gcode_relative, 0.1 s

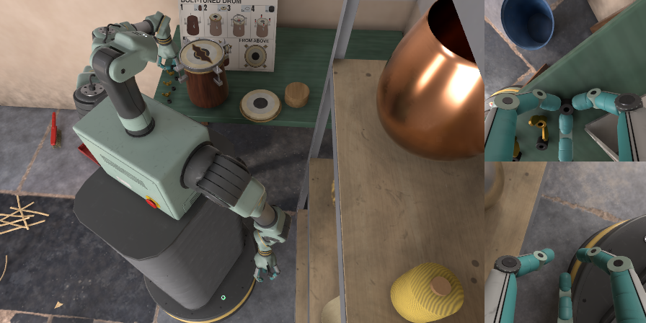R 88 -314 333, -34 -25 -91, -28 95 -15, 36, tips 0 -26 146, 22 13 147, -22 13 147. L 556 495 760, 0 0 -100, 93 36 0, 17, tips 0 19 132, 14 -7 132, -14 -7 132. Base. Camera -223 -482 1839, 42 33 -85, 56 -83 -4

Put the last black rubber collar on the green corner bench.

T1 G91 G1 X0.0 Y0.0 Z0.0 A0.0 B0.0 C0.0 S35.8
T2 G91 G1 X0.0 Y0.0 Z0.0 A0.0 B0.0 C0.0 S35.2
T2 M100 (thumb) 0.0 9.7 1.1
T2 M100 (index) 7.7 -5.4 -0.1
T2 M100 (middle) -7.7 -5.4 -0.1
